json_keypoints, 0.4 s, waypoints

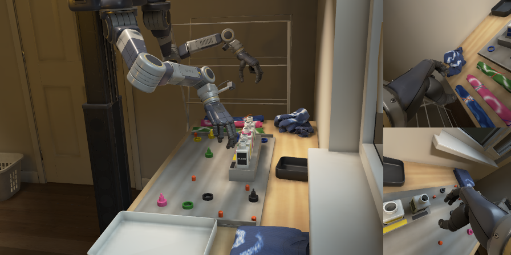R 437 -244 159, 0 1 -100, 65 -76 -1, 50, tips 15 14 124, 24 80 125, 6 80 125, -10 40 66, -21 39 59. L 461 424 229, 0 0 -100, -97 26 0, 60, tips 15 -9 124, 24 -84 125, 7 -84 125, -10 -40 66, -22 -39 60. Base. Camera 652 -1601 674, -22 92 -32, 97 22 -5
{"right": {"points": [437.2, -244.4, 278.6, 414.3, -216.8, 158.8, 459.9, -270.5, 158.5], "thumb": [14.9, 14.4, 124.4], "index": [24.2, 79.9, 125.2], "middle": [6.1, 79.7, 125.1], "ring": [-9.8, 40.2, 65.9], "little": [-21.4, 39.3, 59.1]}, "left": {"points": [461.4, 424.7, 348.9, 422.9, 434.8, 228.9, 499.9, 414.0, 229.0], "thumb": [15.0, -9.3, 124.5], "index": [23.8, -84.1, 125.4], "middle": [6.6, -84.1, 125.3], "ring": [-9.9, -40.0, 66.0], "little": [-21.6, -39.4, 60.0]}, "base": [0.0, 0.0, 0.000]}

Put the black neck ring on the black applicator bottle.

{"right": {"points": [398.1, -369.8, 197.0, 387.8, -335.4, 77.2, 408.3, -403.2, 76.9], "thumb": [15.1, 13.9, 124.9], "index": [24.1, 80.0, 125.1], "middle": [5.8, 80.0, 125.0], "ring": [-9.8, 40.4, 65.6], "little": [-21.2, 39.4, 59.2]}, "left": {"points": [461.3, 424.4, 348.9, 422.7, 434.5, 228.8, 500.0, 413.7, 228.9], "thumb": [15.2, -9.0, 124.5], "index": [23.8, -84.3, 125.4], "middle": [6.8, -84.2, 125.4], "ring": [-10.0, -40.0, 66.0], "little": [-21.4, -39.4, 60.1]}}
